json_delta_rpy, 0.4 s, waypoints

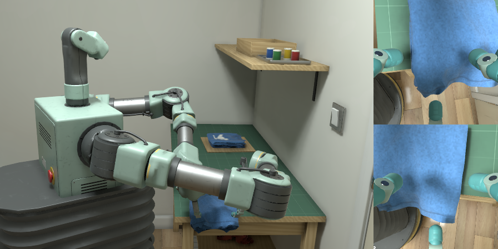R 504 -123 75, 8 62 -78, 61 -65 -46, 81, tips 0 -48 146, 42 24 147, -42 24 147. L 398 -66 76, 48 41 -78, 88 -15 46, 81, tips 0 48 146, 42 -24 147, -42 -24 147. Base. Camera -249 -1009 672, 51 81 -28, 85 -52 3

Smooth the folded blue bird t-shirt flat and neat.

{"right": {"position": {"x": 27.9, "y": 45.2, "z": 18.4}, "rotation": {"roll": -2.2, "pitch": 1.0, "yaw": 0.1}, "thumb": {"thumb_x": 0.0, "thumb_y": -0.2, "thumb_z": 0.0}, "index": {"index_x": 0.3, "index_y": 0.2, "index_z": 0.0}, "middle": {"middle_x": -0.4, "middle_y": 0.1, "middle_z": 0.0}}, "left": {"position": {"x": 24.7, "y": 47.5, "z": 18.2}, "rotation": {"roll": -2.3, "pitch": 1.3, "yaw": -0.1}, "thumb": {"thumb_x": 0.0, "thumb_y": 0.2, "thumb_z": 0.0}, "index": {"index_x": 0.2, "index_y": -0.6, "index_z": -0.1}, "middle": {"middle_x": -0.3, "middle_y": -0.3, "middle_z": 0.0}}, "base": {"forward": 0.0, "left": -0.1, "turn_left": 0.0}}
